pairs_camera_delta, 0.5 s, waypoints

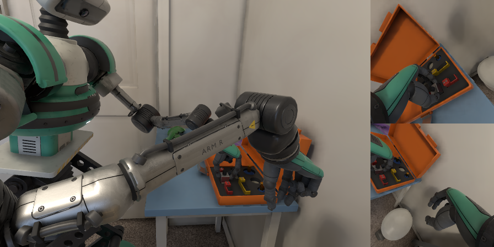R 185 151 403, -3 95 31, 86 -13 49, 24, tips 15 27 124, 24 66 125, 7 66 125, -10 41 66, -22 39 60. L 132 165 669, -6 90 44, -99 -1 -11, 23, tips 15 -26 124, 24 -63 126, 6 -64 126, -10 -43 56, -22 -42 51. Base. Camera 1175, 3 -95 -31

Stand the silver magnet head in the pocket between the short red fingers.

R: position x=+0 y=+0 z=+0 thumb thumb_x=+0 thumb_y=+0 thumb_z=+0 middle middle_x=+0 middle_y=+0 middle_z=+0 ring ring_x=+0 ring_y=+0 ring_z=+0 little little_x=+0 little_y=+0 little_z=+0 | L: position x=+0 y=+3 z=+2 grip=-15 thumb thumb_x=+2 thumb_y=-19 thumb_z=-5 index index_x=-2 index_y=+10 index_z=-3 middle middle_x=-1 middle_y=+9 middle_z=-3 ring ring_x=+0 ring_y=+1 ring_z=+0 little little_x=+0 little_y=+0 little_z=+0 | base forward=+0 left=+0 turn_left=+0.0
